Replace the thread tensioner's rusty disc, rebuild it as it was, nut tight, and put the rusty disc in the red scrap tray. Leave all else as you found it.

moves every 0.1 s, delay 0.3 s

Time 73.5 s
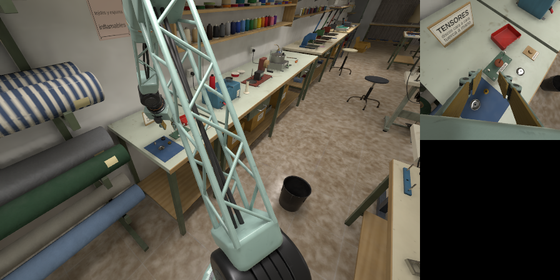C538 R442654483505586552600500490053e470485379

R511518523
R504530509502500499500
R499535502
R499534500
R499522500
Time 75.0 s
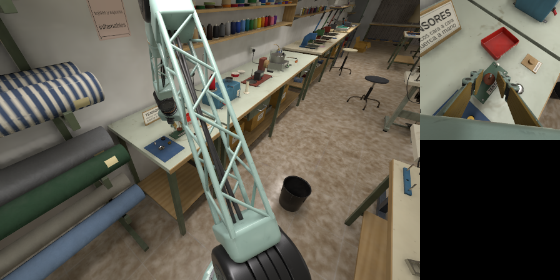C538 R452668500505584554600500490038e474499395

R500500500500500500495
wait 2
R500487500
R500473500
R500459499
R501457502
R504469516500500500500
R508486531
R512505545
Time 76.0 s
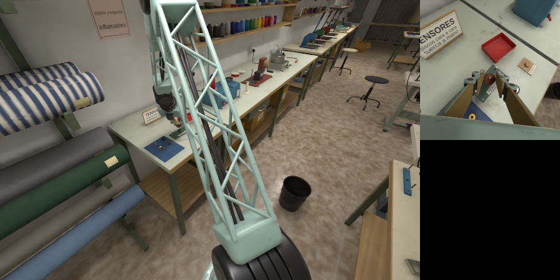C538 R452659501505584554600500491037e476493390

R514511549
R513514551
R513516552
R513515552
R513515549
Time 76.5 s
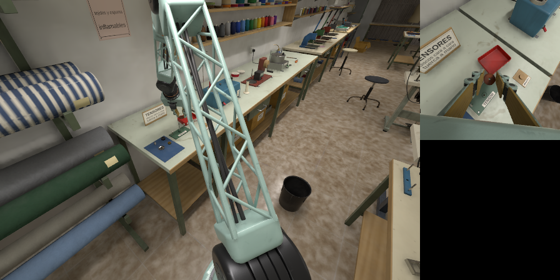C538 R456653515505585553600500490037e481496395

R510517535
R507518520
R503512508
hold
hold
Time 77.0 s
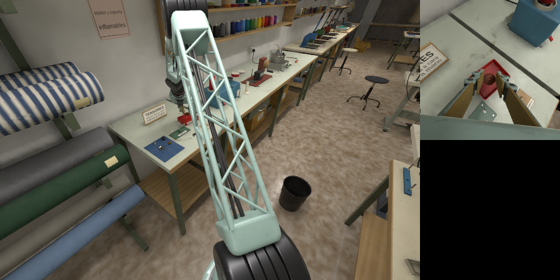C538 R461661538505585552600500491037e484511409

R500500500
hold
hold
hold
R500508500
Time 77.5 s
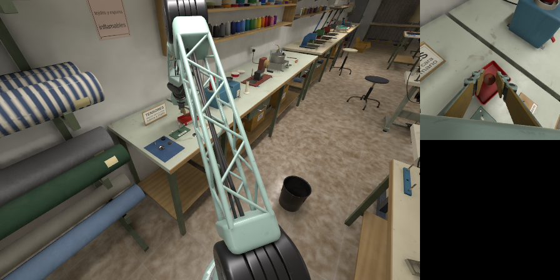C538 R462664540505584554600500491037e484514411

R500516500
R500523500
R500522500
R500515500
R500507500500500500510
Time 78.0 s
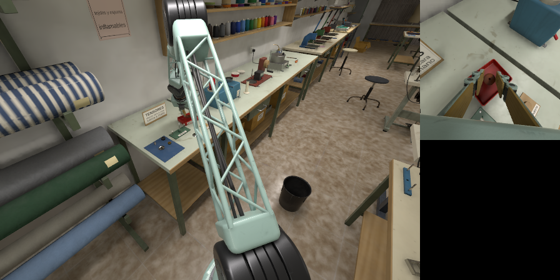C538 R462669540505584554600500490037e484516412

R500501499500500500508
hold
R500501500
hold
hold
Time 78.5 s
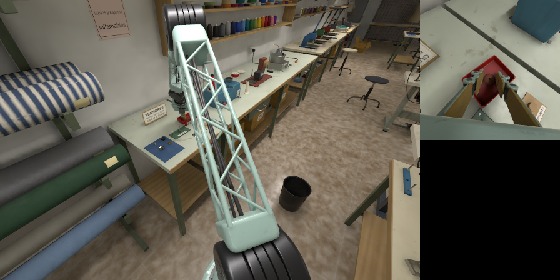C538 R462674540505584554600500490045e483519414

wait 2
R500487500
R501474497499500500500
R505465485497500500500
R510469471496500501508
R515481457495500501500
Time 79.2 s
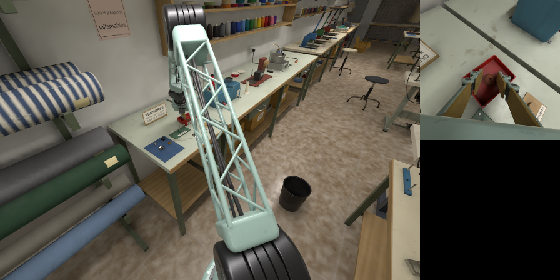C538 R462673540505584554600500490045e483519414

R518492448495500500500
R520501444494500500500
R520502443494500500500
R521501444494500500500
R520505446493501500500
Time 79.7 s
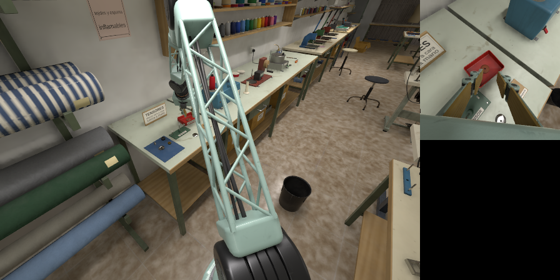C538 R468660525504586550600501491045e488502403

R516515457
R511526470495500499500
R505534484
R503531493
R500520497
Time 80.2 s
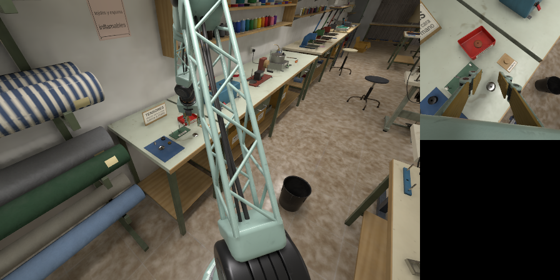C538 R476661499503589545600501491053e493490394

hold
hold
hold
hold
hold
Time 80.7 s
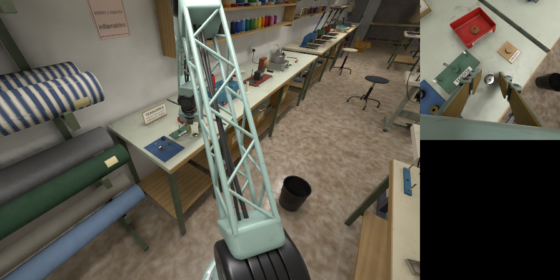C538 R478673495504591542600500491053e492496399

R501504500
R502507500
R501507500
R500504500
hold
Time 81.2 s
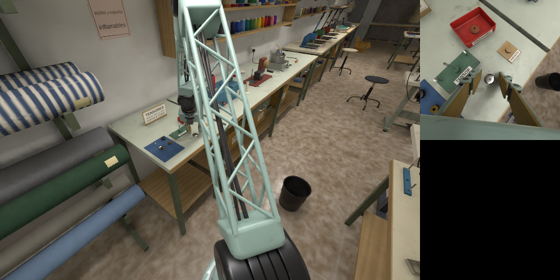C538 R478673495504591542600500491053e492496399

hold
hold
R500500500500501500490
R500500500500501500490
R500500500500500500480
hold
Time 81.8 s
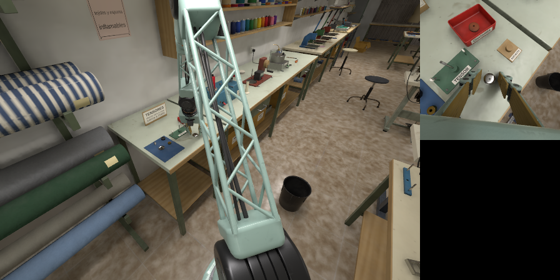C538 R478675495504591542600500491053e492497400

hold
hold
hold
hold
hold
hold
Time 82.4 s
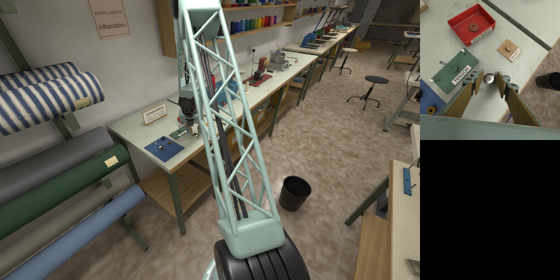C538 R478675495504591542600500491043e492497400

hold
R500500500500500500495
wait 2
R500490500
R499478500
R496467500
R491465502
R480468505
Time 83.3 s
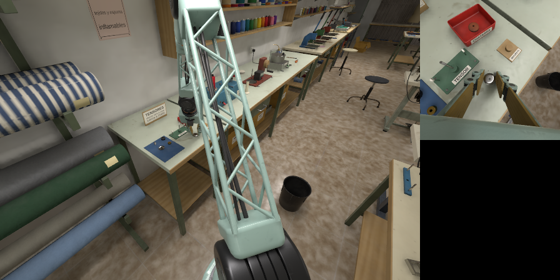C538 R478674495504591542600500490037e492497399

R468472507
R458476511
R454479511
R458485510
R467494508
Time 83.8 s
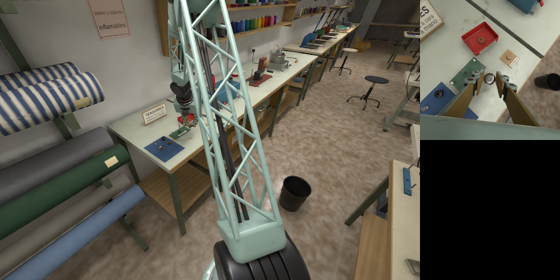C538 R471658497504591542600500491037e490489391

R480501506
R492504503
R499504501
hold
hold
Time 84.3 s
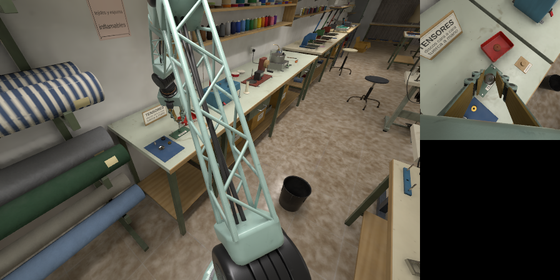C538 R452652501505591541599499490037e480491390

R500500499
hold
hold
hold
hold
R500502500
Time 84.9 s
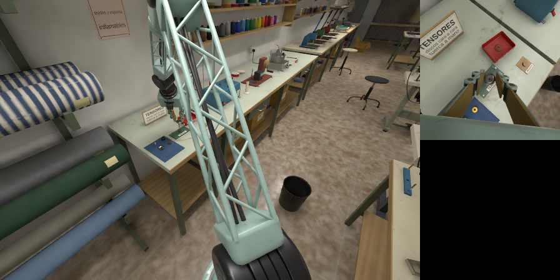C538 R452653501504591542600500491037e480491390

R500504500
R500504500
R500504499
R500504499
R500505500
R500505500
R500505500
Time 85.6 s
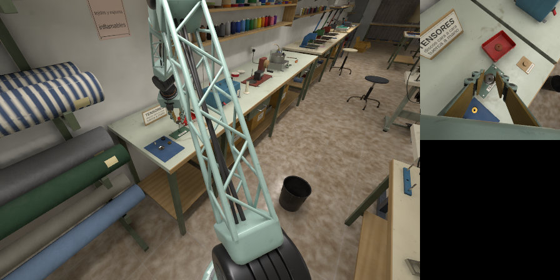C538 R452654501504591542600500491037e480492391

R500505500
R500505500
R500506500
R500506500
R500506500
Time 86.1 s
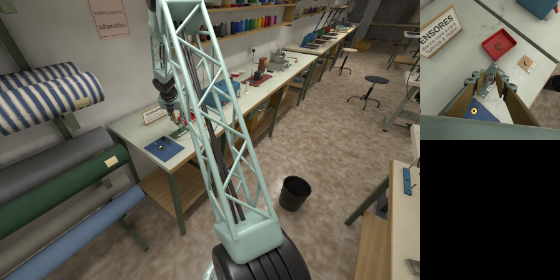C538 R452657501504591542600500491037e479493392

R500506500
R500506500
R500506500
R500506500
R500506500
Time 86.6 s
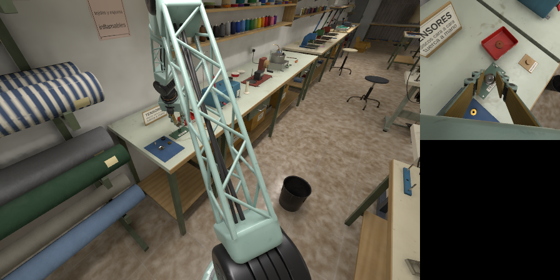C538 R452660501504591542600500491037e479495393

R500506500
R500505500
R499506500
R500506500
R500506500
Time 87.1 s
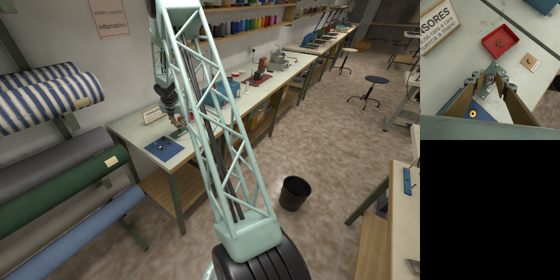C538 R452663501504591542600500491037e478497395

R500506500
R500506501
R500504500
R500503500500500500516
hold
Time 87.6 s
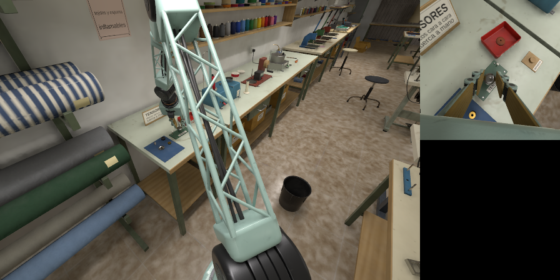C538 R452666501504591542600500490037e477498396

hold
hold
hold
hold
R500488500
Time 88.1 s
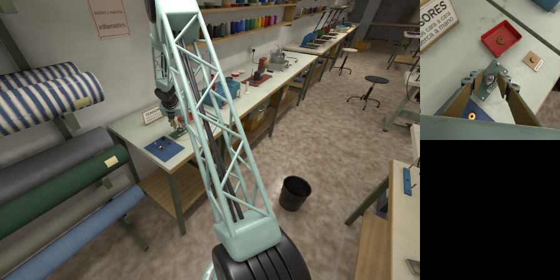C538 R452668501504591542600500491053e477499397

R500474500
R500460500
R498458497
R492470484501500500500
R483485468502500500500
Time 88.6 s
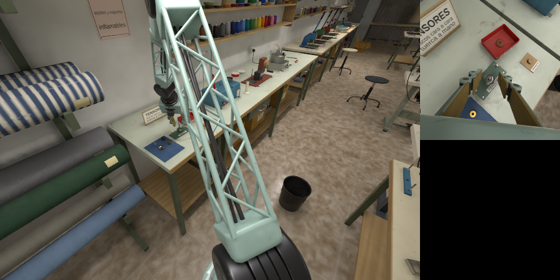C538 R452661501504591542600500491053e478496395

R477502458503500499500
R476511454503500499500
R475515452503500499500
R475516452502500500500
R475516452502500500500
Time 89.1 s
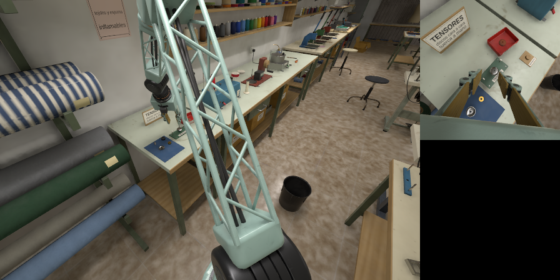C538 R445651488504589545600500491053e476486383

R476518452501501500500
R480522460501501499500
R486528472
R493533486499500500500
R498531495
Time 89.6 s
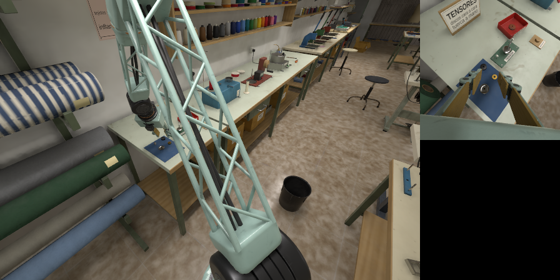C538 R432659464504586550600501490053e464484373

R500520499
hold
hold
hold
hold
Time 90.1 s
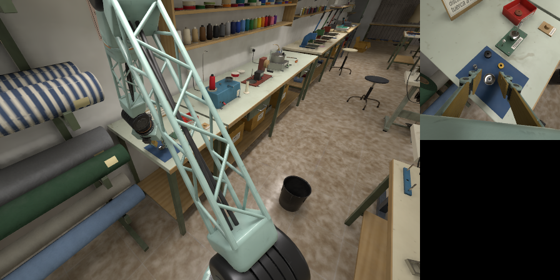C538 R429672459505586551600500490053e455492376

R500504500
R500507499
R500507499
R500503499
R500501500
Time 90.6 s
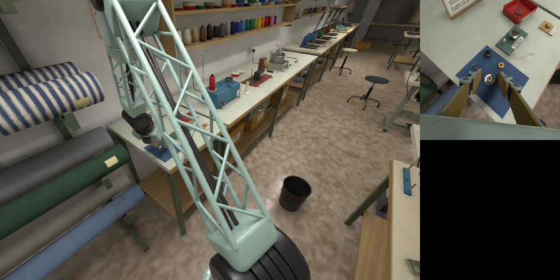C538 R429673459505586550600500490053e455492377

hold
hold
R500500500500500500480
hold
hold
hold
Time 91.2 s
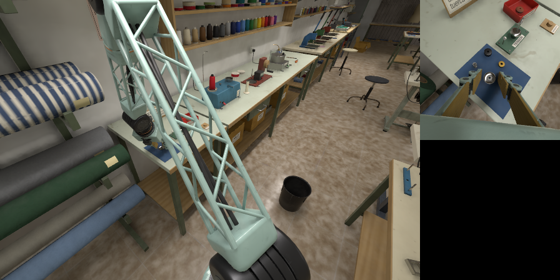C538 R429674459505586550600500490053e454493378

hold
hold
R500500500500500500495
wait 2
R500487500
R501474502
R507462511
R513463524
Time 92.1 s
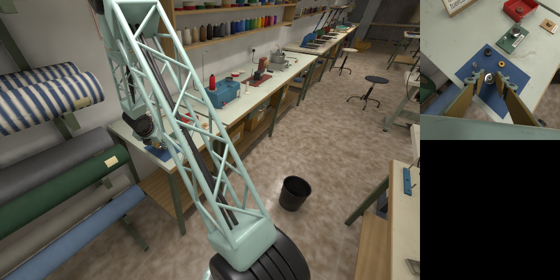C538 R429674458505586550600500490037e454493377

R520471537
R524479545
R526486549
R527487550
R527485549
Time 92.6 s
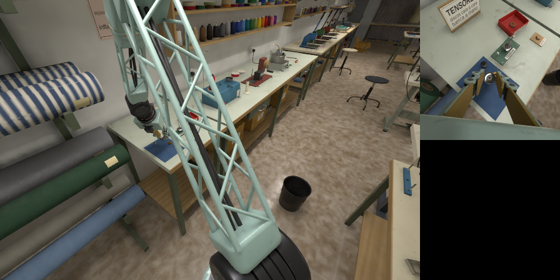C538 R434658467505587550600500490037e464484374

R526487548
R522492542
R516498533
R509503519
R503503506
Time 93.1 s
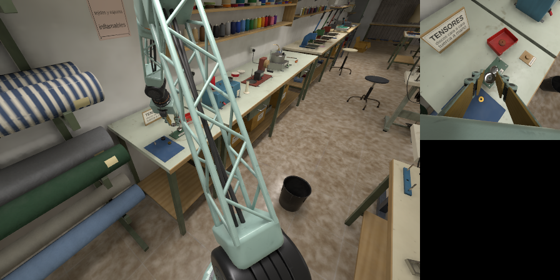C538 R447652491505587549600500490037e476486383

R500502500
hold
hold
hold
hold
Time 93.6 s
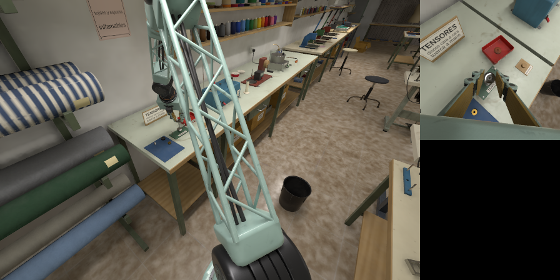C538 R452652500505586550600500490037e479489388

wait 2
R500501500
R500503500
R500504499
R500504499
R500503500
R500504500
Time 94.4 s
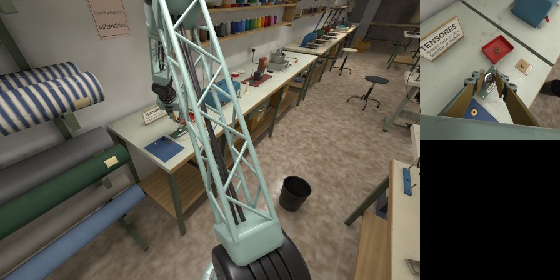C538 R452653500505586550600500490037e478490388

R500505500
R500505500
R500506500
R500507500
R499506500
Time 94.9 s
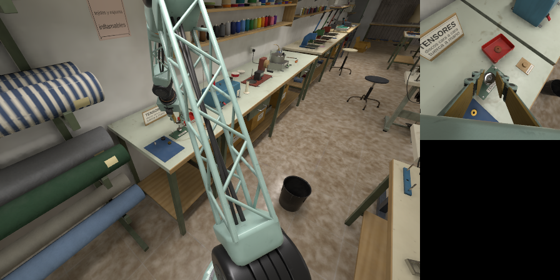C538 R452655500505586550600500490037e478491389

R499506500
R500506500
R500506500
R500506500
R500505500
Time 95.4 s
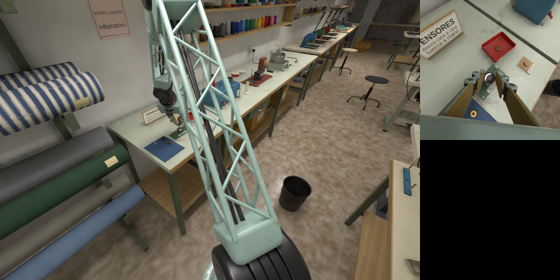C538 R452658500505586550600500490037e477493390

R500507500
R500507500
R500506500
R500506500
R500506500
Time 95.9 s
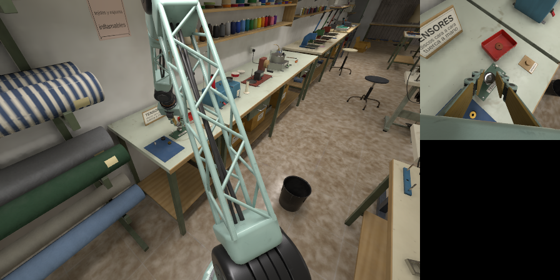C538 R452661500505586550600500490037e476494392

R500506500
R500505500
R500503500500500500516
R500502500
hold
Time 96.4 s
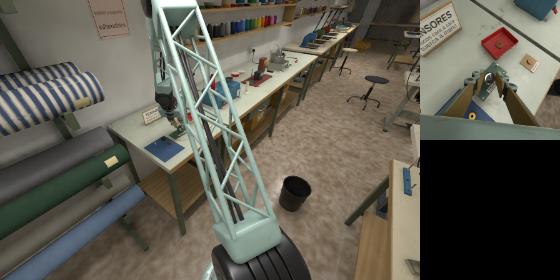C538 R452665500505586550600500490037e476496394

hold
hold
hold
R500489500
R500478500
R500465499
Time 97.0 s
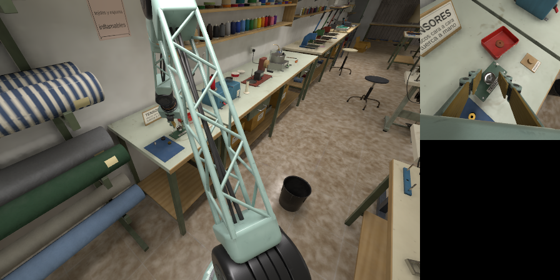C538 R452666500505586550600500490053e475497394

R499464497
R493474485
R487490470500500500485
R482508459
R481517455
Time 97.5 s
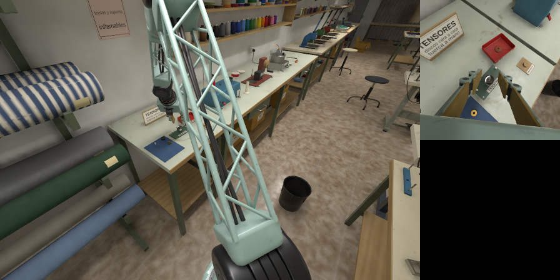C538 R451654500505586550600500490053e478490388

R481522454500500499500
R482525456
R487528467
R492531480
R498532491
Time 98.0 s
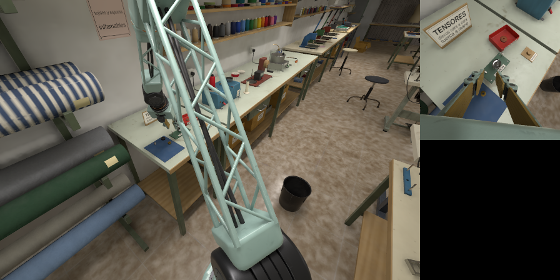C538 R443656481505586552600500491038e471485379

R500528496
R500516499
R500507500
R500500500
hold
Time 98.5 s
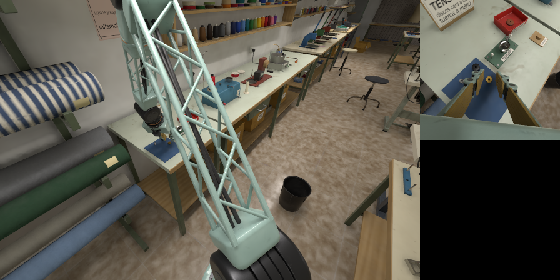C538 R439670471505586551600500490038e463492382

hold
hold
R500504500
R500507500
R500507501
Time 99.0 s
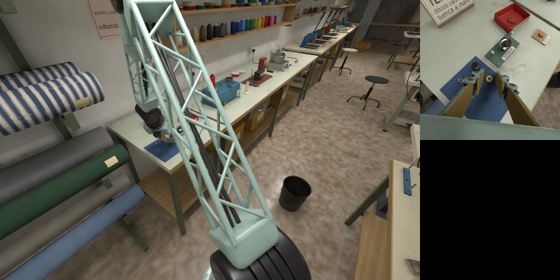C538 R439672471505586551600500491038e462493383

R500504500
hold
R500501500
hold
R500500500500500500479
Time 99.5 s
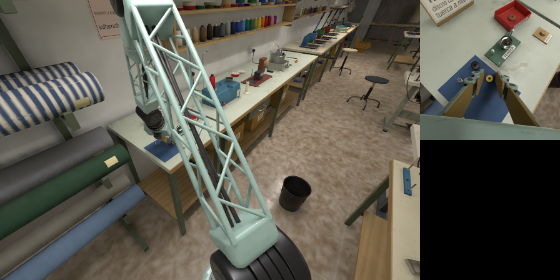C538 R439674471505586551600500490038e462495385

hold
hold
hold
hold
hold
hold
